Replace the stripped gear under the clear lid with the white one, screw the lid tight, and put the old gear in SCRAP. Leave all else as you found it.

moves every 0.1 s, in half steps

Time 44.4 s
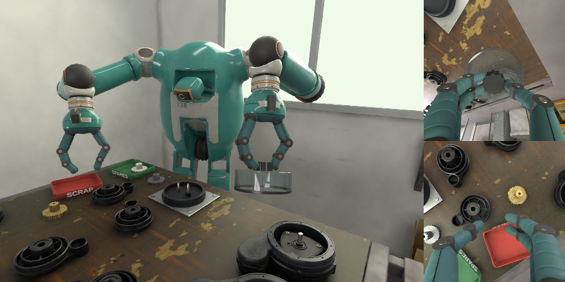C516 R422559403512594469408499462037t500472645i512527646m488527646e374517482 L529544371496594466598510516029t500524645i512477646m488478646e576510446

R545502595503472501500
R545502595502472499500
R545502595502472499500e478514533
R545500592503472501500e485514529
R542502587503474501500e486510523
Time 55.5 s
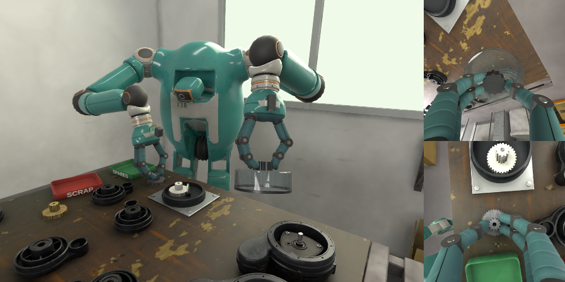C516 R460573424525595480439500421015t500483646i512516647m488516647e385527479 L529544371496594466598510516029t500524645i512477646m488478646e576510446

Rt500505500i500495500
Rt500499500i500495500
Rt500499500i500495500
Rt500504499i500498499m500497499
R501504502t500509497i500496497m500494498
Rt500513495i500493496m500491497
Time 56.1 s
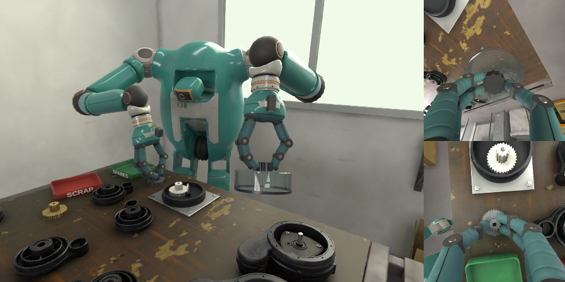C516 R460573424525595480439500421011t500485646i512511646m488516646e385527479 L529544371496594466598510516029t500524645i512477646m488478646e576510446

Rt500513495i500491497m500490497
Ri500492497
Rt500510496
R500498500i500492497
R500490500m500494498
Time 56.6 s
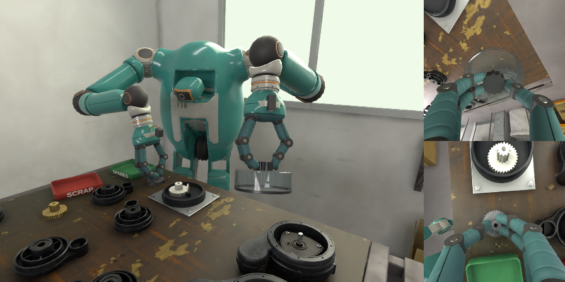C516 R460573424525595480439500421006t500488645i512510646m488513646e385528479 L529544371496594466598510516029t500524645i512477646m488478646e576510446

R500474500t500508496i500493497m500495498
R503448498t500506497i500495498m500496498
R509430492
R531434471t500508497i500494498m500495498
R552450448t500509496i500493497m500494498
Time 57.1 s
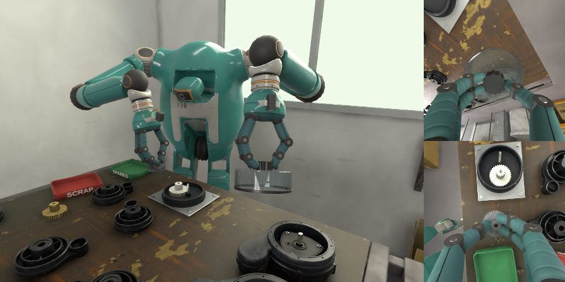C516 R463560421525595480439500421007t500487645i512510646m488513646e387521474 L529544371496594466598510516029t500524645i512477646m488478646e576510446

R568472432t500510496i500492497m500493498
R574488426
R573498429e590486459
R566500436e586486468
R555504448
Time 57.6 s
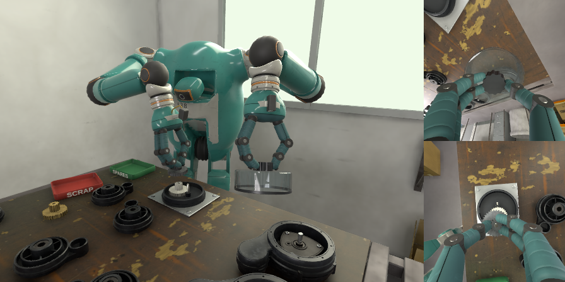C516 R482557403525595481439500421006t500488645i512510646m488513646e410515461 L529544371496594466598510516029t500524645i512477646m488478646e577510446

R541508460
R521516477
R508514490
R502508499
R500504500
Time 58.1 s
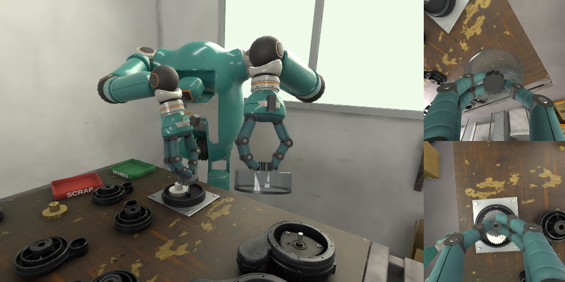C516 R488560397525595481439500421006t500488645i512510646m488513646e418514460 L529544371496594466598510516029t500524645i512477646m488478646e576510446

hold
hold
hold
R500500500498500501500
R500502500498500504500
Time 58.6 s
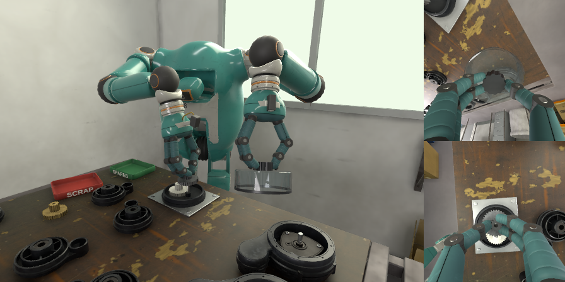C516 R487560397525595480439499421006t500488645i512510646m488513646e418514460 L529544371496594466598510516029t500524645i512477646m488478646e577510446

R503504501498500508500
R503504501498500508500
R503506501499500506500
R502508499
R500510500
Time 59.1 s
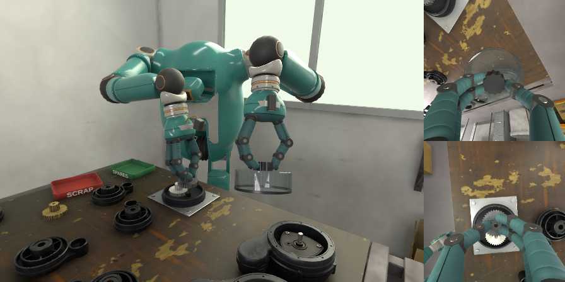C516 R488562397520596479439495421006t500488645i512510646m488513646e420513459 L529544371496594466598510516029t500524645i512477646m488478646e577510446

R500510500
R501510502
R501510502
R500510500m500492497
R500510500
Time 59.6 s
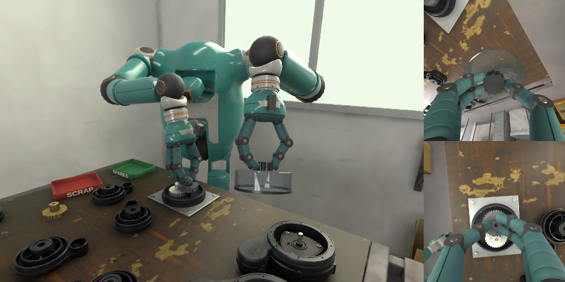C516 R488565397520596479439495421006t500488645i512510646m488513646e420515460 L529544371496594466598510516029t500524645i512477646m488478646e577510446

R500510500
R500510500
R500510500
R500510500
R498508501
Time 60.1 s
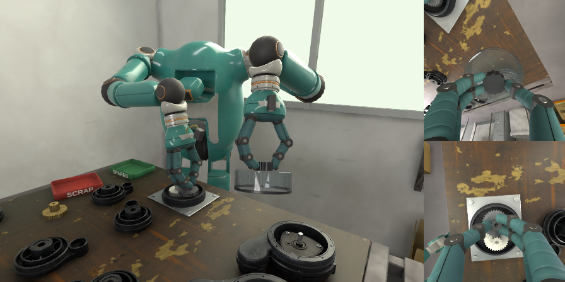C516 R488568397520596479439495421006t500488645i512510646m488513646e421516460 L529544371496594466598510516029t500524645i512477646m488478646e576510446

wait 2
R500502500
hold
R500502500t500505498i500496498m500496498
R500502500500502500500t500499500i500499500m500500501
R500502500500504500500t500498500i500502500m500502500
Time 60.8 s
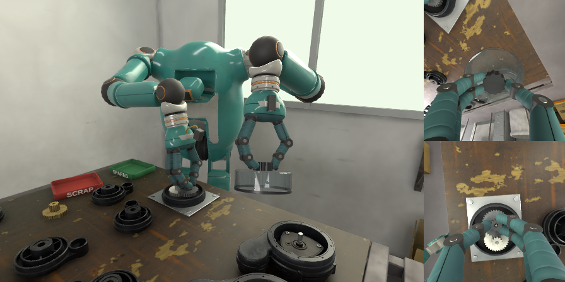C516 R488568397520596478438495421008t500487645i512511646m488514646e421516460 L529544371496594466598510516029t500524645i512477646m488478646e576510446

Rt500497500i500503500m500503500
R500496500501500502500t500497500i500504500m500504500
R500484500501496502500t500493500i500509500m500508500
R491468497500498500500i500509500
R474454493499506498500i500506500m500503500
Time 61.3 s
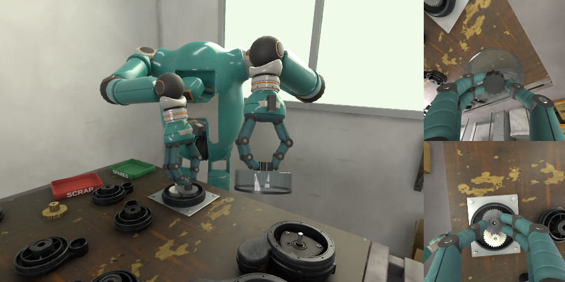C516 R487565397519596479439495421022t500480645i512519646m488520646e420514459 L529544371496594466598510516029t500524645i512477646m488478646e577510446

R447460489499516498500t500498501m500501501
R417480482499524498500e444502510
R398496478501528497500t500499500e437510517 L495502503
R392500477501530497500e436508520 L487500509503502501500
R392498477498530497500 L470500517507502500500
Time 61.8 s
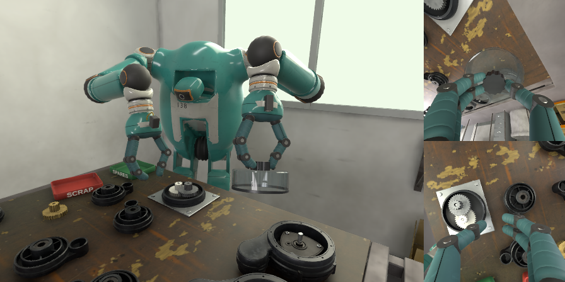C516 R462559391516595474421496438026t500478645i512521646m488522647e406514462 L527544372496594467598510515029t500524645i512477646m488479646e576510446

R392502477499530498500 L452504529511502498500
R391500475499530498500 L435506540515502497500
R391498475499530498500 L421504547518504498500
R392500477501530497500 L414506551519504497500
R392502477500532496500 L410506553519502497500
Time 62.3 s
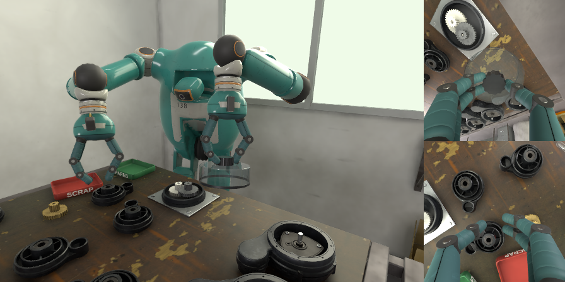C516 R433559384510595470407498463026t500478645i512521646m488522647e392513467 L507546384497598482599505514029t500524645i512477646m488479646e564510442

R398500478499530498500 L410506553521502499500
R403500479499528498500e480498513 L412506552521504499500
R419508481499522498500 L417510549519504497500
R442528487500516500500 L427518542516502499500
R467534493500510500500 L447530532512502500500
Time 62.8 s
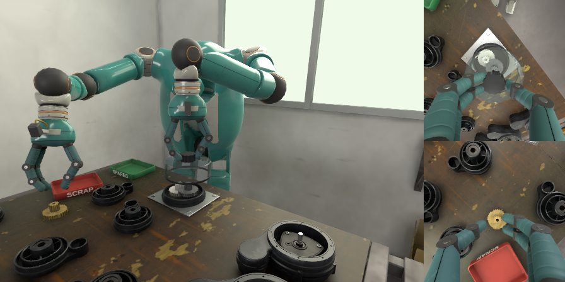C516 R412562380506595468402500482026t500478645i512521646m488522647e387512470 L487549396498600498599502512029t500524645i512477646m488479646e546510440

R489526498 L474540515
R499514498 L492538505
L500528500
L500514500
L500506500
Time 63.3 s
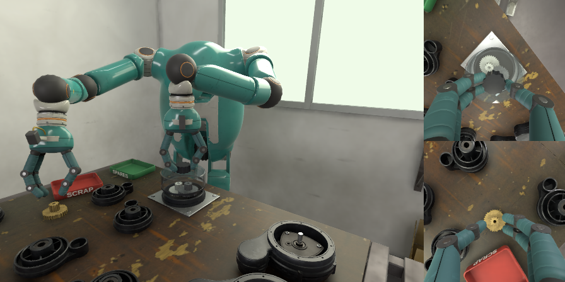C516 R411566379505595468401500484026t500478645i512521646m488522647e388514470 L483557398499600501599501511029t500524645i512477646m488479646e543514441

hold
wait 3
L500500500
L502504499
L502506499501500502500
L501506497
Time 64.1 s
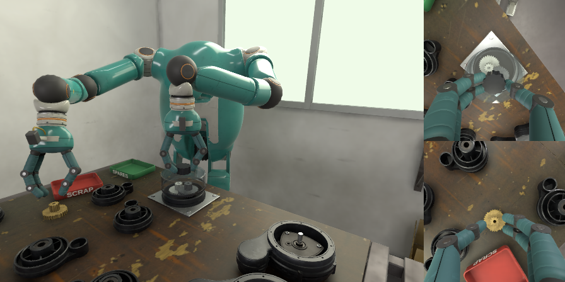C516 R411566379505595468401500484026t500478645i512521646m488522647e388514471 L484558398498600501599502511029t500524645i512477646m488479646e543515441

L501504497
L500506500
L500508500
L500508500
L500508500
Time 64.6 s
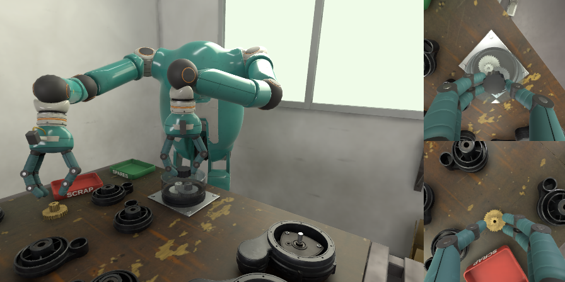C516 R411566379505595468401500484026t500478645i512521646m488522647e388514471 L484560398498600501599502511029t500524645i512477646m488479646e543515441

L500508500
L500508500
L500508500
L500506500
L500500500
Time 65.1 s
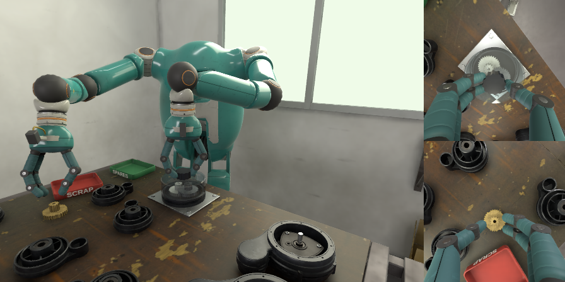C516 R411566379505594468401500484026t500478645i512521646m488522647e388514471 L484561398498600501599502511029t500524645i512477646m488479646e543516442

hold
hold
hold
hold
hold
L500500500500510500500
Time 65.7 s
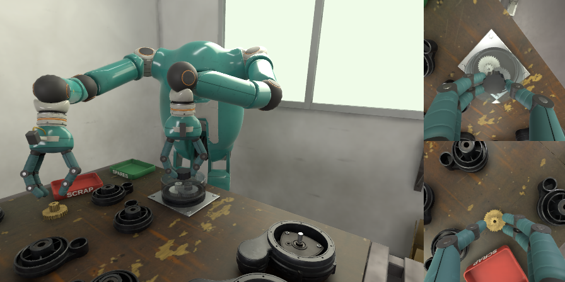C516 R411566379505595468401500484026t500478645i512521646m488522647e388514471 L484561398498600501599502510029t500524645i512477646m488479646e543516442

L500500500502522499500
L500502500502534499500
L500502500500546500500
L500502500500570500500
R500500500 L500502500500592500500
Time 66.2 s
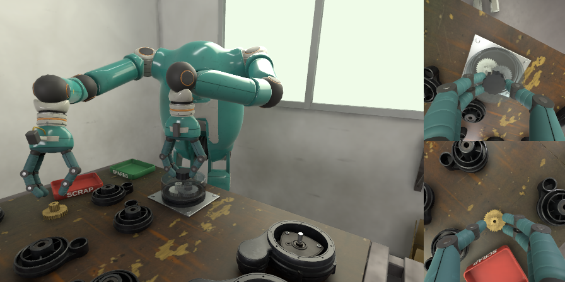C516 R411566379505595468401500484026t500478645i512521646m488522647e388514471 L483561398499600502593502464029t500524645i512477646m488479646e543514441

L501502502500602500500
L501502502500604500500
L501502502500606500500
L501502502500606500500
L501502502500608500500
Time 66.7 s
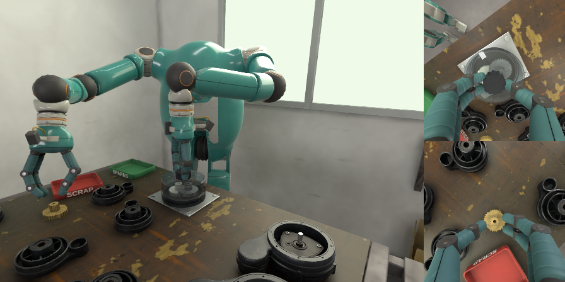C516 R411566379505595468401500484026t500478645i512521646m488522647e388514471 L483561398499600501532502405029t500524645i512477646m488479646e545509439

L503502501500606500500e503496498
L503502501500606500500
L503502501500606500500
L503502501500606500500
L503502501500606500500
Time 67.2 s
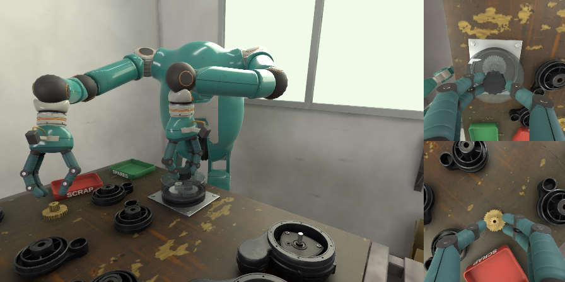C516 R411566379505595468401500484026t500478645i512521646m488522647e388514470 L483561398499600502431500427029t500524645i512477646m488479646e546507439

L504502500500606500500
L504502500500606500500
L504502500500606500500
L504502500500606500500
L504502500500606500500
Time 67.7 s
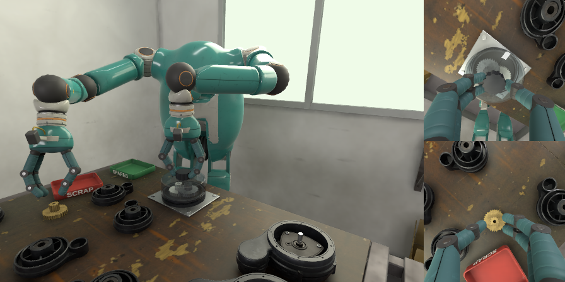C516 R411566379505595468401500484026t500478645i512521646m488522647e388514470 L483561399499600502401499517029t500524645i512478646m488479646e546503438

L504502500500606500500e503500501
L504502500500606500500
L503502498501604502500
L503502498501606502500
L503502498498606501500
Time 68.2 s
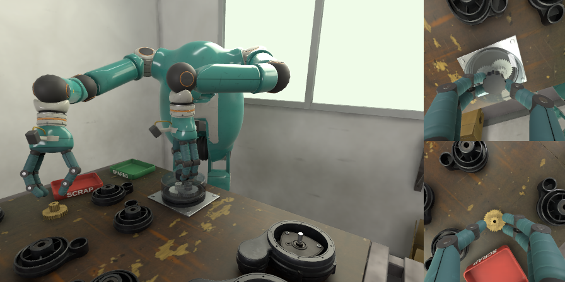C516 R411566379505595468401500484026t500478645i512521646m488522647e388514470 L483561398499600502459498591029t500525645i512478646m488479646e547502438

L502502499498606501500t500474490i500521493m500521492
L502502499500606500500
L502504499500606500500
L502504499500602500500
L502502499500582500500
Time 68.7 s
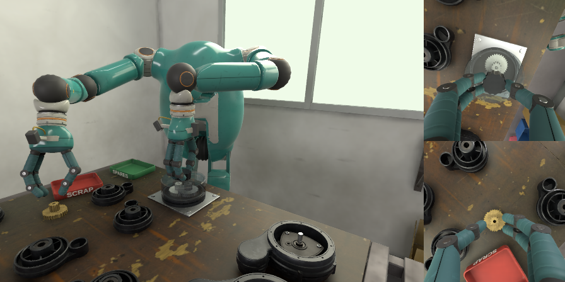C516 R411566379505594468401500484026t500478645i512521646m488522647e388514470 L483562398499600501544500590029t500524645i512477646m488479646e547500437

L503502501500556500500
L503502501500530500500
hold
hold
L500500500500500500500
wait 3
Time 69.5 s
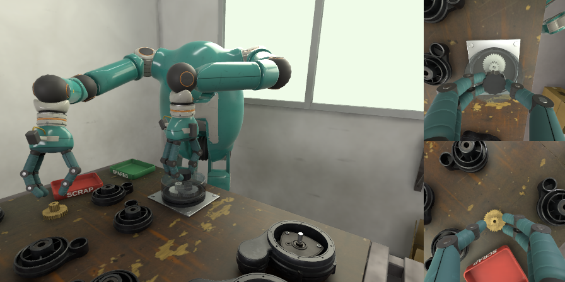C516 R411566379505595468401500484026t500478645i512521646m488522647e388514470 L483561398498600501566500575029t500524645i512477646m488479646e547499437

R502508499 L503502501500498500500t500478491i500518493m500518493
R503520498 L503504501502492499500t500490498i500508498m500508498
R504532500 L503504501502476499500t500501500i500499500m500499500
R503534501 L503504501500458500500t500502500i500498500m500499500
R500528500 L501504502500432500500t500503500i500497500m500498500
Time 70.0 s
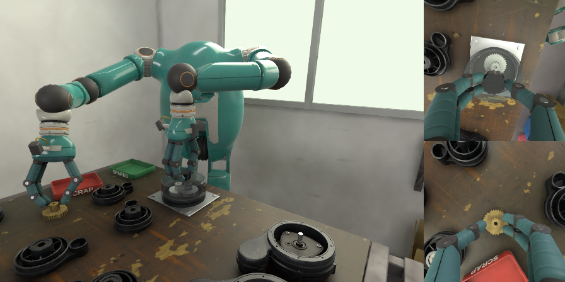C516 R412572379505595468401500484026t500478645i512521646m488522647e389516471 L484562398498600501547500588034t500527645i512475646m488476646e547499437

R500516500 L500502500502410499500t500504500i500497500m500497500
R500506500 L500502500502402499500t500506500i500495500m500492500
R500502500 L500502500500400500500t500504500m500491500
L500502500500400500500i500496500m500492500
L500502500500400500500i500497500m500494500
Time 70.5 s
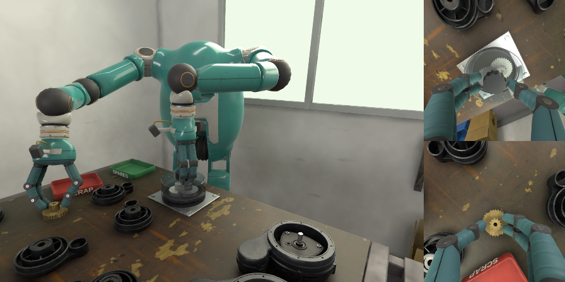C516 R411573379505594468401500484026t500478645i512521646m488521647e389517471 L484562398498600501468498595045t500532645i512470646m488468646e547501438

L500502500502400499500i500497500
L500502500502398499500
L500502500500398500500i500498501m500500501
L500502500500400500500m500501501
L500502500502400499500m500502501e497514502
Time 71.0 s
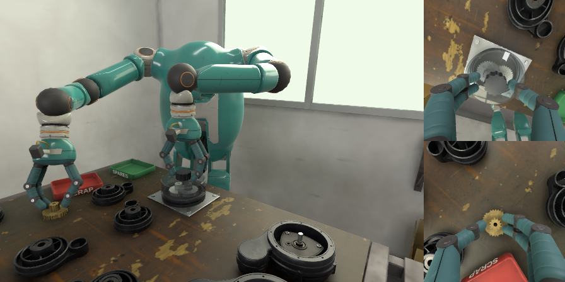C516 R411573379505595468401500484026t500478645i512521646m488521647e389517471 L484562398499600501402498522048t500532645i512468647m488465647e547502438

L498502501502400499500m500503500
L498502501500400500500m500503500
L498502501500400500500m500504500
L500502500500400500500m500504500
L500502500500400500500
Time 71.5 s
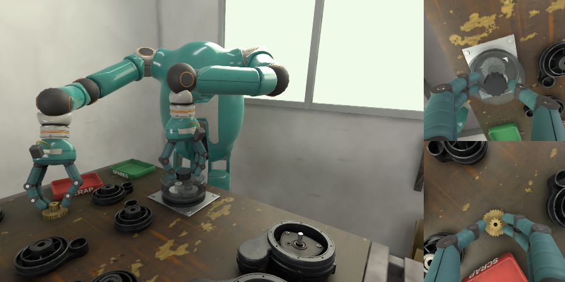C516 R412573379505595468401500484026t500478645i512521646m488521647e389517471 L484562398499600502424501435047t500532645i512468647m488468647e546504438

L498502501500398500500m500504500
L498502501500402500500
L497502499500422500500
L497502499498446501500t500501500
L497502499498470501500i500500501m500501500
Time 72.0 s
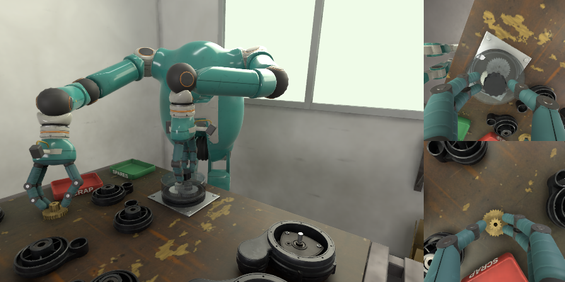C516 R412573379505595468401500484026t500478645i512521646m488521647e389517471 L484562398499600502481502402046t500532645i512468647m488470647e546506439

Li500501500
hold
Lm500499500
Rt500503500i500497500m500496500 Lt500496500i500505500m500505500
Rt500504500i500496500m500495500 Lt500495500
Rt500504500m500495500 L499504498500504500500i500505500m500505500
Rt500504500i500496500m500495500 L499504498500506500500t500495500i500506500m500505500
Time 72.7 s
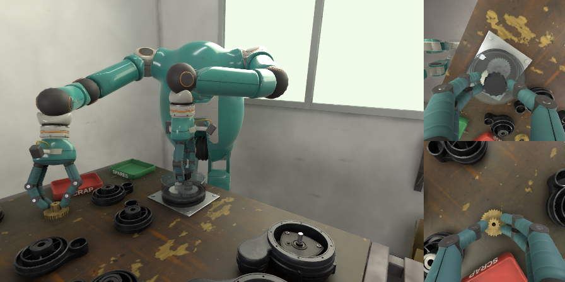C516 R411573379505595468401500484020t500481645i512519646m488518647e389517471 L484562399499600502486502401040t500529645i512470647m488473647e546506439

Rt500504500i500496500m500495500 Lt500501500m500505500
Rt500499500i500496500m500495500 L500504500498504501500t500501500i500506500m500505500
Ri500496500m500495500 L500504500498506501500i500506500m500506500
Ri500496500m500495500 L499504498500506500500i500506500m500506500
Ri500496500m500495500 L500504496500508500500i500506500m500501500
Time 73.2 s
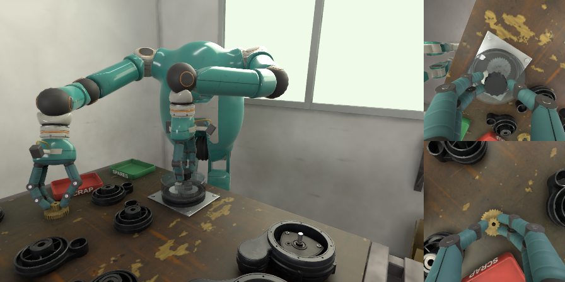C516 R411573379505595468401500484013t500481645i512513646m488511647e389517471 L484562399499600502482502402035t500530646i512475647m488479647e546506439

Ri500496500m500495500 L500504496498524501500i500506499
Ri500496500m500499500 L501504497498544501500i500506499
Ri500496500m500501500 L502504499498568501500i500502500m500502500
Ri500495500 L501504497498588501500t500489497i500509497m500509497e500500500
Rt500503499i500499499m500497499 L501504497500600500500t500478493i500516494m500516494
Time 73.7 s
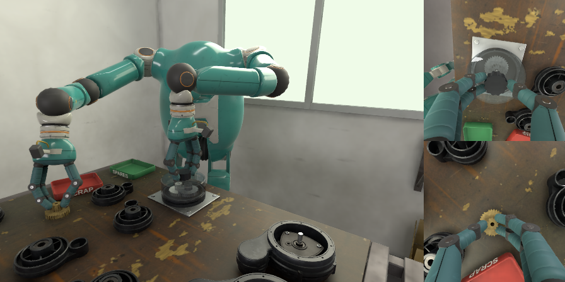C516 R412573379505595468401500484011t500480646i512508647m488509647e389517471 L483562399499600502439501420032t500529645i512479647m488480647e546505438

Rt500507498i500497498m500494498 L501504497500602500500t500472489i500522491m500522491
R500492500i500497498 L501502497498602501500
R500480500m500496499 L501502497499600503500i500521492m500522492
R500460500t500506498i500495498 L500502500501602502500
R499446503500498500500t500507497i500494497m500496498 L500502500500600500500
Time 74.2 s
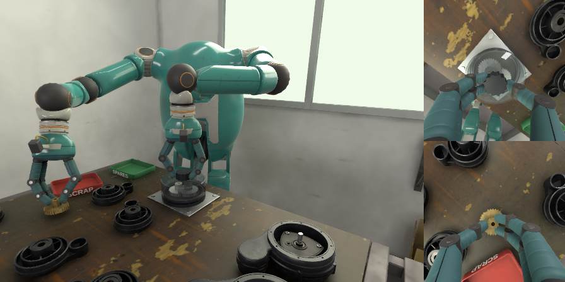C516 R412570379505595468401500484008t500482645i512509646m488507646e388515471 L484562398499600502400499492028t500527645i512481646m488481646e547503438

R495436522500492500500m500495498 L500502500498600501500
R488438548500486500500t500508497i500493497 L500502500499600503500
R481460574500478500500i500492497m500494497 L498502501501598502500
R478484588502474499500t500509497m500493497e430510564 L499504503501598502500
R478498588502474499500t500510497i500491497m500492497 L499502503501600502500
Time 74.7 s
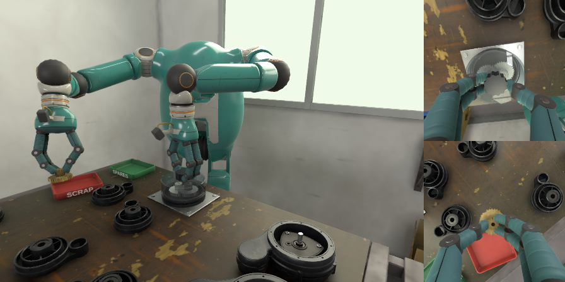C516 R408556394510594468405500469007t500482645i512508646m488506646e374512481 L483562398499600501440498580028t500527645i512481646m488481646e547501438

R482500579500476500500 L499502503501600502500
R486500564501480502500i500491496 L502504503501600502500
R491502549503486501500 L502504503501600502500
R495506532502490499500 L502504503502600499500e500504500
R498508516 L502504503502596499500
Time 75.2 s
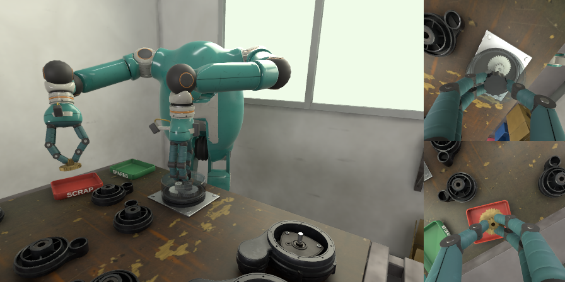C516 R405557409514595471411499455007t500483645i512508646m488506646e363513493 L483562398498600501519500598028t500526645i512481646m488481646e547499437

R499506506t500508497i500493497m500494497 L505504504503578501500
R500502500t500507498i500494498m500495498 L505502504503554501500
L505504504502530499500
hold
Ri500493497
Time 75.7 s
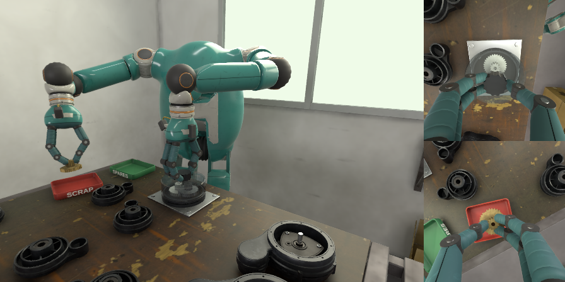C516 R404558410515594471411500454007t500482645i512508646m488506646e363513494 L483562398498600501566501575028t500526645i512480646m488481646e547499437

hold
L500500500500500500500
hold
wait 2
L504502502502498499500t500478492i500518493m500519493
L505502504502492499500t500490498i500508498m500508498
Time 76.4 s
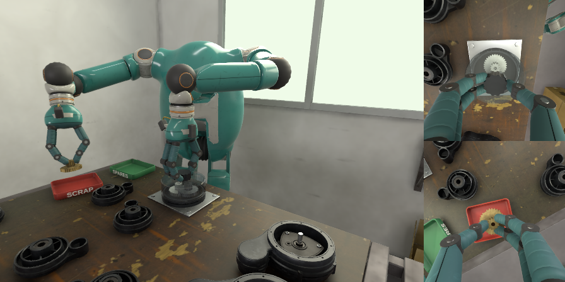C516 R404558410515595471411500454007t500482645i512508646m488506646e363513494 L483562398498600500566501575028t500526645i512480646m488481646e547499437

L507504503503476498500t500501500i500499500m500499500
L504504502502458499500t500502500i500498500m500499500
L504504502502430499500t500503500i500498500m500498500
L503504501502406499500t500504500i500497500m500497500
L504504500502396499500t500506500i500491500m500491500
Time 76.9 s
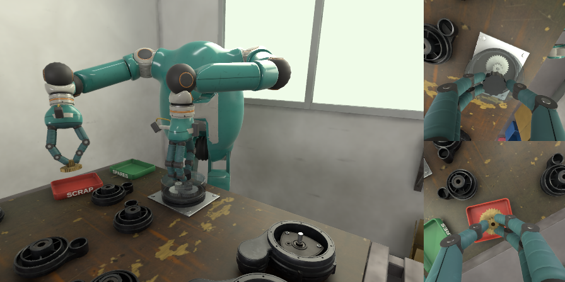C516 R404558410515595471411500454007t500482645i512508646m488506646e363513494 L483562398499600501523499597035t500529645i512477646m488477646e547500437

L504504500502394499500t500503500i500489500m500489500
L503504501502394499500i500489500m500489500
L500504500500392500500i500492500m500492500
L502504499500394500500
L503504501502394499500
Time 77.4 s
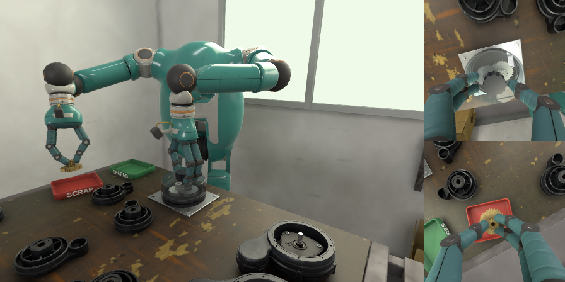C516 R404558410515595471411500454007t500482645i512508646m488506646e363513494 L483562398498600501433498574050t500533645i512466646m488465646e547501437

L503504501502392499500m500499501
L500504500502392499500i500499501m500500501
L500504500500394500500i500500501m500501501
L499504503500394500500i500501501m500502501e499518503
L499504503500394500500i500502501
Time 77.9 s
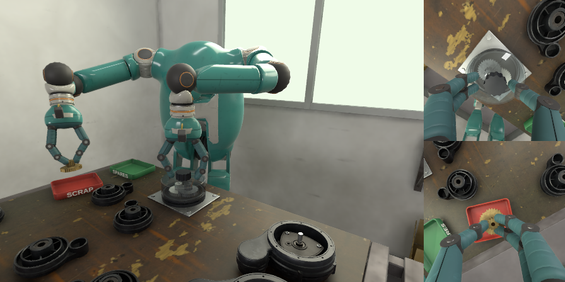C516 R404558410515595471411500454007t500482645i512508646m488506646e363513494 L484562398499600501401499486050t500533645i512466647m488465647e547503438

L498506501501394502500m500503500
L498506501501394502500i500502500m500504500
L498506501500394500500i500503500
L497506499500394500500m500504500
L497506499500394500500i500503500
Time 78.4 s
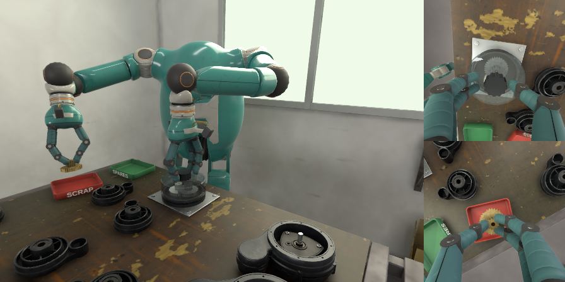C516 R404558410515595471411500454007t500482645i512508646m488506646e363513494 L484562398499600502455502411049t500533645i512466647m488466647e546505438

L497506499498394501500i500504500m500505500
L497506499498396501500
L498506497498416501500m500506499
L498506497499440498500i500504499
L501506497499468498500
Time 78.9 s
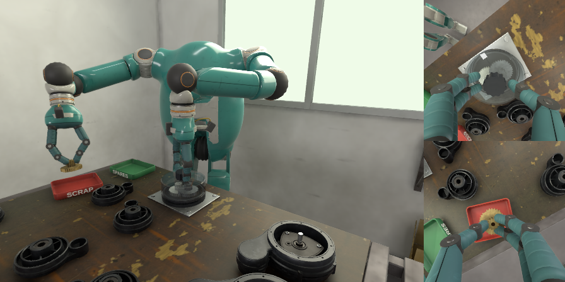C516 R404558410515595471411500454007t500482645i512508646m488506646e363513494 L484562399498600502528503404046t500533645i512468647m488470647e546507439

Lt500500501m500499500
Lm500497500
Li500500501
Lt500497500i500504500m500504500
Lt500495500m500504500
